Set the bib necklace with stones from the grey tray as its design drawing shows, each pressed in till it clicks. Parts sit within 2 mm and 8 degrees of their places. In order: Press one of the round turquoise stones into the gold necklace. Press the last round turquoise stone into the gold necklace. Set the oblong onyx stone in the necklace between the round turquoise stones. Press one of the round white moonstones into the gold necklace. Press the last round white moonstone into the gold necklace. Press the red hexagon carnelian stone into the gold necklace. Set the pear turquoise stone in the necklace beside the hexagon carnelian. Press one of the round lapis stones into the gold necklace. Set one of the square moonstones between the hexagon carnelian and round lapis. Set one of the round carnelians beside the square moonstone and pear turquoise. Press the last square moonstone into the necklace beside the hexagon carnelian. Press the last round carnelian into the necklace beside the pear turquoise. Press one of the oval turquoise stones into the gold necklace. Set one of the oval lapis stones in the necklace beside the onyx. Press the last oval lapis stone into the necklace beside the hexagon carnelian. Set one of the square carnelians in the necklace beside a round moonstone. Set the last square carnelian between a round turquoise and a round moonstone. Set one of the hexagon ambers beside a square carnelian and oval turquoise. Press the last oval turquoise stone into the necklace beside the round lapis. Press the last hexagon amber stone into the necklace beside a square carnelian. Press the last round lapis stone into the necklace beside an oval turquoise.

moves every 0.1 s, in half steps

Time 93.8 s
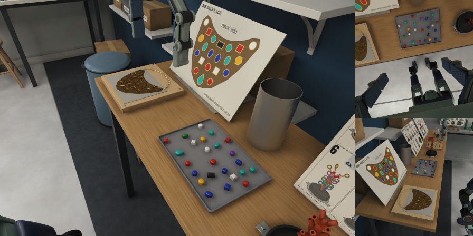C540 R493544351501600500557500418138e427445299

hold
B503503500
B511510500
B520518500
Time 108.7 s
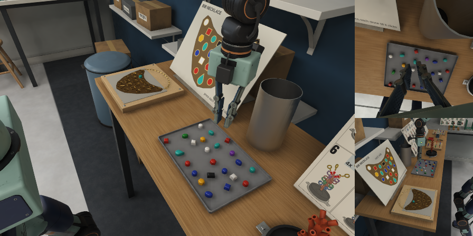C540 R535596363501600500582499443017e470467342

R565512419498508499500
R562516422498508499500
R559526429500508500500
R550538437500508500500
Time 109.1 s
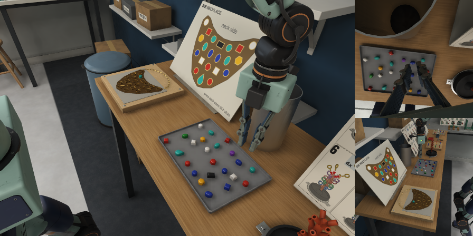C540 R548601347501600500578500438017e480472335

R533546457
R519544477500504497500
R509532492
R501522498498502499500
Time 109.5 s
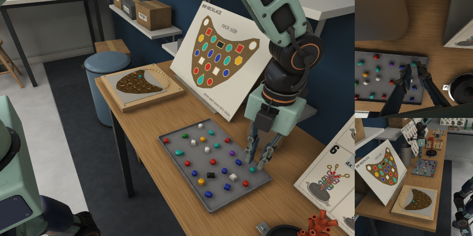C540 R552609342501600500577499436017e486479333

R500512500
hold
hold
R499500502
hold
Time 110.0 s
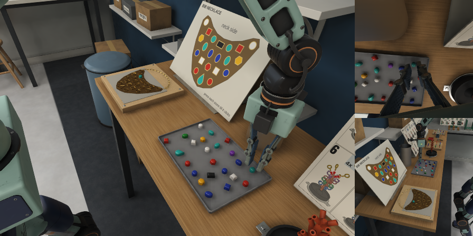C540 R551610342501600499576498435017e487480334

hold
R500508500
R500516500
R500516500
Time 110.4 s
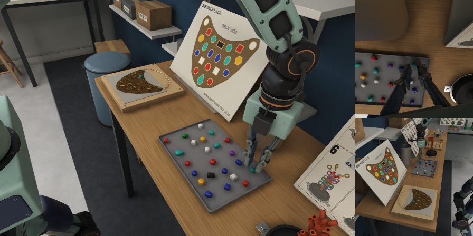C540 R551612342501600499576498435017e488480334

R500514500
R500512500
R500508500
R500504500
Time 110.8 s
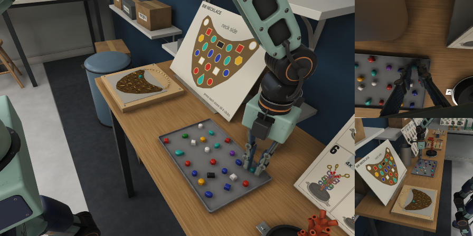C540 R551614342501600499576498435017e489482335

R500502500
R500502500502500501483
hold
hold
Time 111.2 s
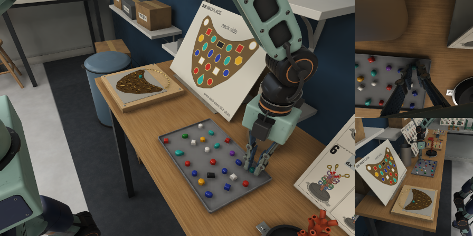C540 R551615342501600500576499435013e489482334

hold
hold
hold
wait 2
R500494500
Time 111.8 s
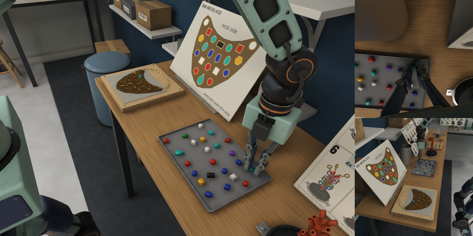C540 R551615342501600500576499435013e489482334

R500486500
R500476500
R499468502
R494460508e477476509
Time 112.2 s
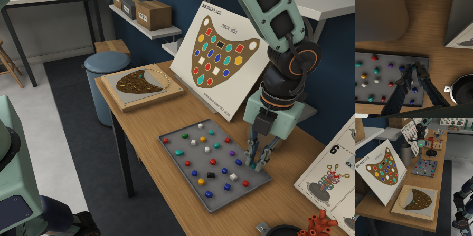C540 R551611342501600500576499435013e487479334

R484454516e470470514
R469454537500498500500e463466516
R454456555e455464520
R441464571497496500500
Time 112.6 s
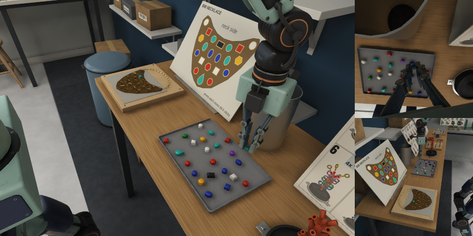C540 R545600350502600500577499436013e479472337

R433472580499494502500
R431480586
R431484586502496501500
R427488588500494500500
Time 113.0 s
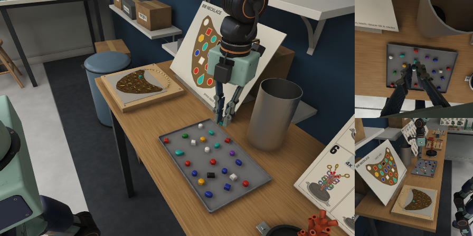C540 R531595368501600500579499439013e468467344

R427490588500494500500
R427492588502494501500
R430492587
R430494585500496500500
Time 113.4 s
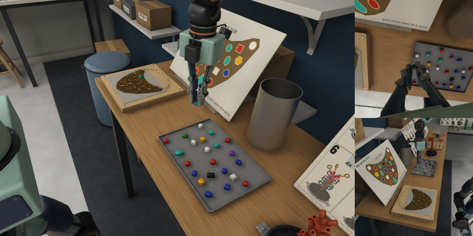C540 R515593387501600501581499442013e459465350

R430498585500494500500
R430502587502494501500
R430504587502496501500
R430508585502496501500
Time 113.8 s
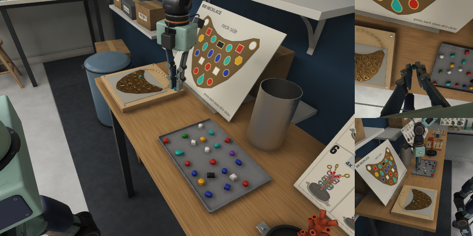C540 R502593404501600501583499445013e452466358

R428512586502494501500e464522546
R431516586500494500500e465526549
R431518586500496500500
R436520580502496501500
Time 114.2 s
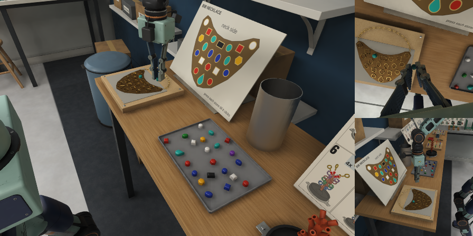C540 R484596426501600500586499448013e444472368

R441524571502494501500
R455530554
R468534538503498500500
R485528521503498500500
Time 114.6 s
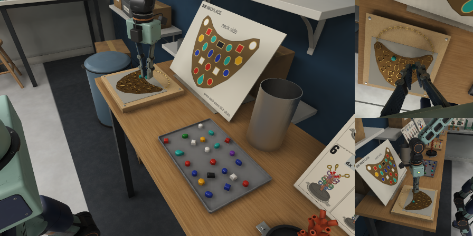C540 R475602437501600500587500451013e441479376

R494518508
R499510502
R501506498
hold
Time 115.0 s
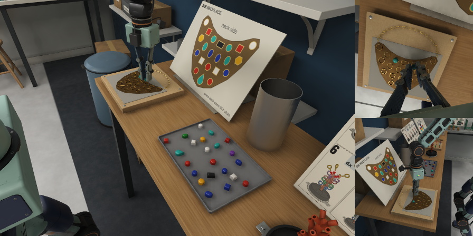C540 R474605439501600501587500451013e441481377

hold
hold
R500506500
R500514500
R500516500
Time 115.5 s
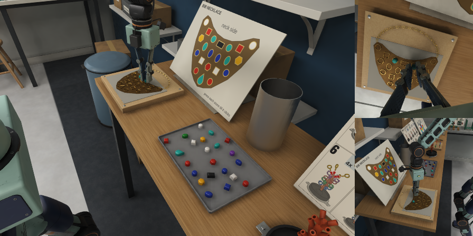C540 R474607439501600501587500451013e441481378

R500512500
R500508500
R502506501
R502508501
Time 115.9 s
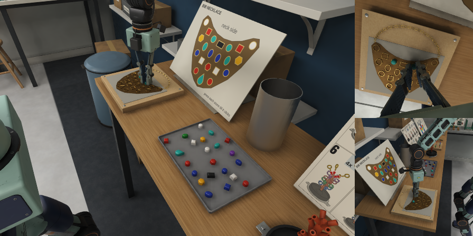C540 R474609439501600501587500451013e442483378

R500512500
R500518500
R500522500
R500526500
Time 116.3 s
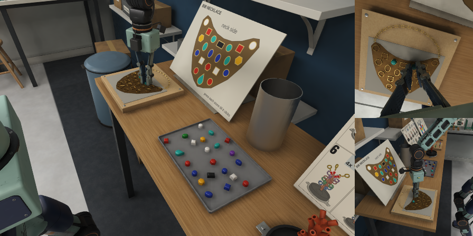C540 R474609439501600502587500451013e442483379

R502528501
hold
hold
R500516500
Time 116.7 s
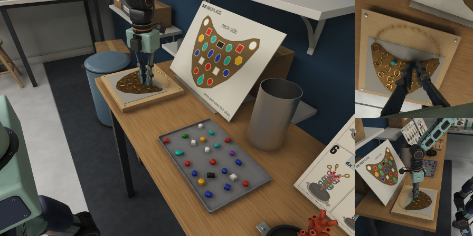C540 R474610439501600502587500451013e442484379

R500506500
R500500500
R500496500
hold
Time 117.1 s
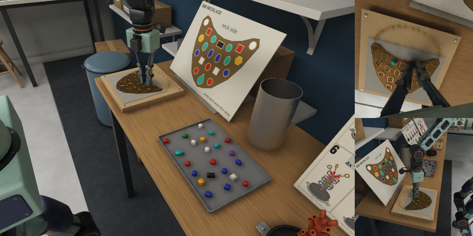C540 R474610439501600501587500451013e442483378

R500494500
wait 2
R500498500500500500510
R500498500500500500505
R500500500
